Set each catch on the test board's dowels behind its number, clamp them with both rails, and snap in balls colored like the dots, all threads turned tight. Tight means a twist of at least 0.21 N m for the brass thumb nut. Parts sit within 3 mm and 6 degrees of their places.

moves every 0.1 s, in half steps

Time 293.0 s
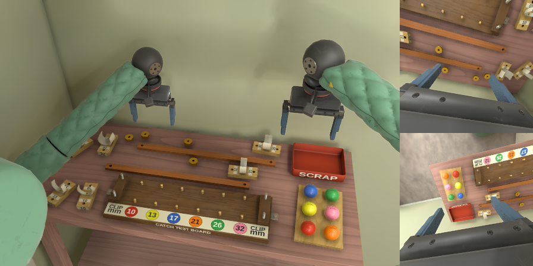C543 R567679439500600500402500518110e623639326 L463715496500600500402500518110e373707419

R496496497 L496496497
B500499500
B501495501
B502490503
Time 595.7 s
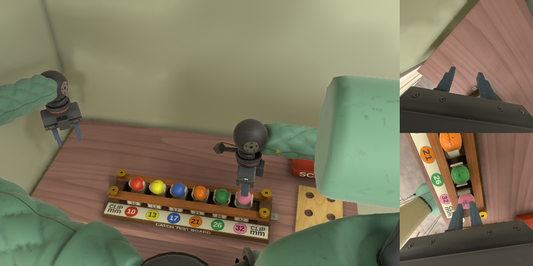C543 R531735440500600500520500598016e656694424 L395727487500600500592500539050e374626368

R501510497
R504514498
R504516498
R503522496
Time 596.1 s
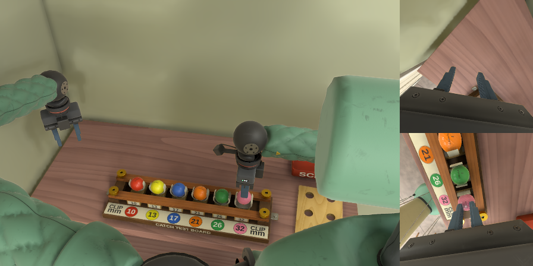C543 R531736440500600500520500598016e656695424 L395727486500600501592499539050e374626368

R503528496
R503528496
R504516498
hold
hold
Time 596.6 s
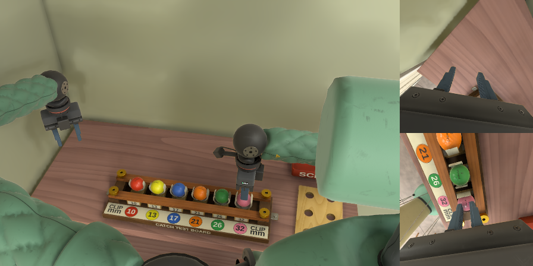C543 R531739440500600500520500598016e656696423 L395727487500600500592500539050e374626368

R503498496
R499480494
R488442481
R475406463e466454535
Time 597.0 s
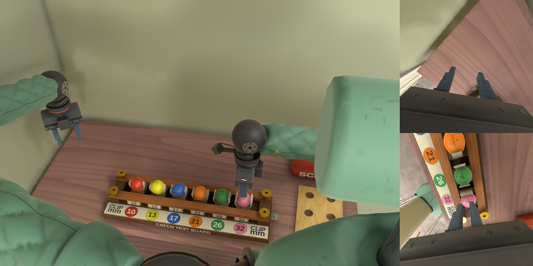C543 R529731437500600500520500598016e655695424 L395727487500600500592500539050e374626368

R462394441e453434545
R454402429500500500534e438444542
R462424441e448452535
R478452464e468446529
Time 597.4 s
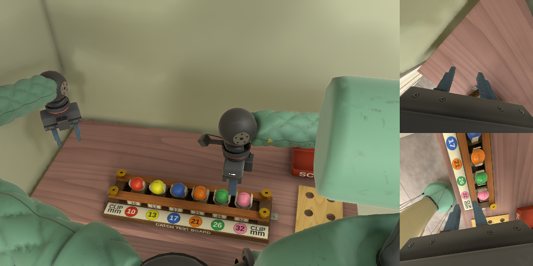C543 R520713425500600500520500598039e645682433 L395727486500600500592499539050e374626368

R492476484e486450521
R499488494e494462514
Re498472510
Re500474509
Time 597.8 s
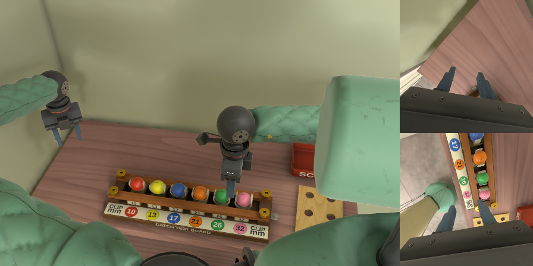C543 R520711424500600500520500598050e644673437 L395727487500600500592500539050e374626368

hold
hold
hold
hold
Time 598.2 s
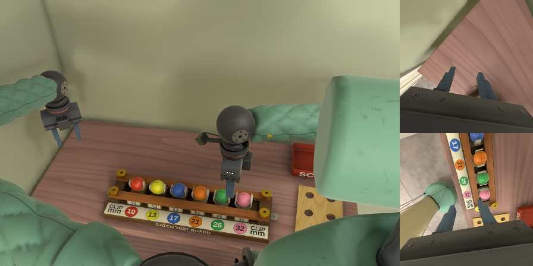C543 R520711424500600500520500598050e644670437 L395727487500600500592499539050e374626368

hold
hold
hold
hold
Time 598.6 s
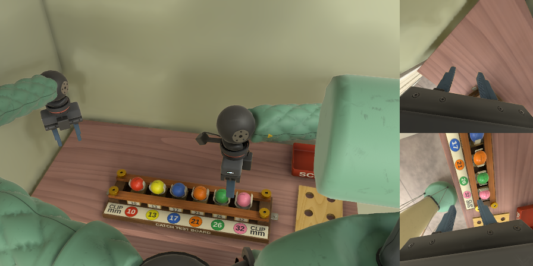C543 R520711424500600500520500598050e644670437 L395727487500600500592500539050e374626368

hold
hold
hold
hold
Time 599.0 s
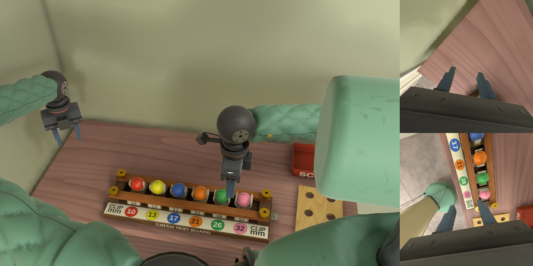C543 R520711424500600500520500598050e644670437 L395727487500600500592500539050e374626368

done
